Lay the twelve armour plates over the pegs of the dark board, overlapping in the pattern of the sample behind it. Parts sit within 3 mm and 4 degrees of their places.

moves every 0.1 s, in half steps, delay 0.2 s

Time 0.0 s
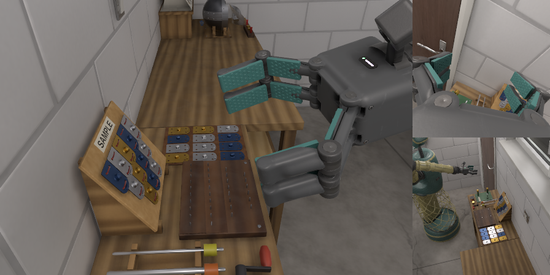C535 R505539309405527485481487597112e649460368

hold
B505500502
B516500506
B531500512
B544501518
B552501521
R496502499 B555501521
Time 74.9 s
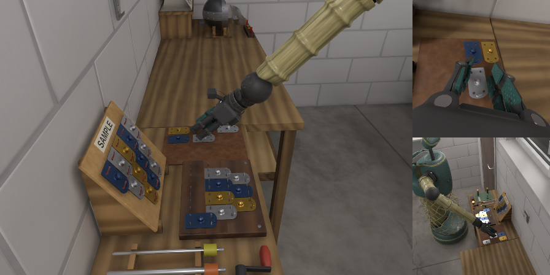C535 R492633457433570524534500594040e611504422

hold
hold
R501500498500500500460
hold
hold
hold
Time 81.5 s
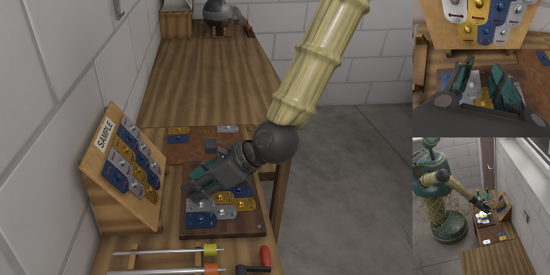C535 R490624385433570524534500594040e584481398

R477498602499498502500e532520531
R477498602501498502500
R479500602
R478498600
R476498599501500502500
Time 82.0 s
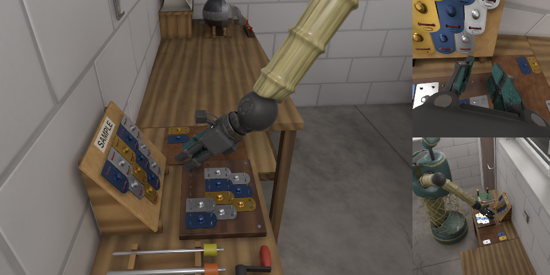C535 R485623411432569523533500595040e592483405

R476498599
R478498600
R478496600
R478498600
R478498600501498502500
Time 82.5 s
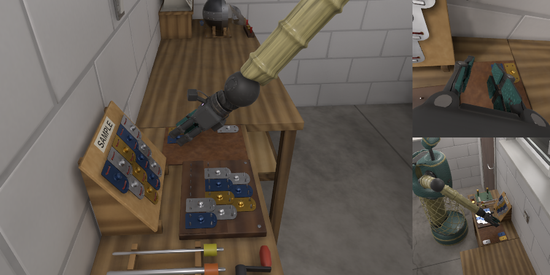C535 R479622438431569523533500595040e597491412

R478500600
R481506590
R482514572
R489522549
R495524524
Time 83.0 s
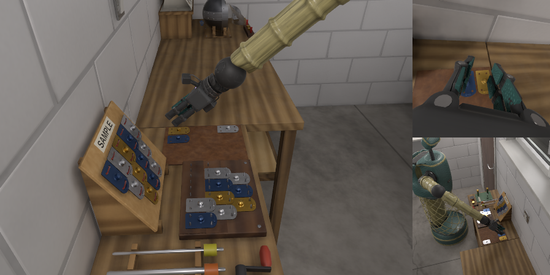C535 R473623464431568523531500595040e598503418

R500522506
R501516498
R499506498
R499502498
R499502498
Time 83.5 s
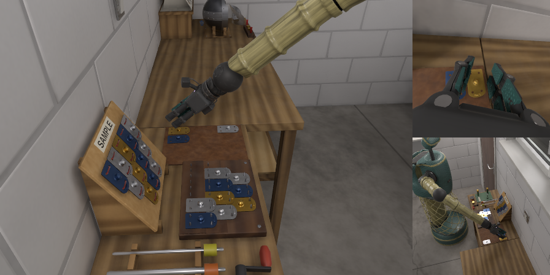C535 R472629469430568523532500595040e597511421

hold
hold
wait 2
R500508500
R498516499500502500500
R500520500
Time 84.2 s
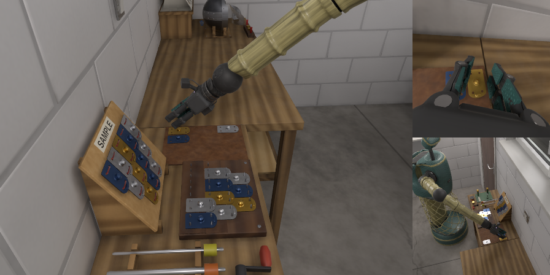C535 R472629469430568523532500595040e597512421

R498516499
R500512500
R501508498
hold
hold
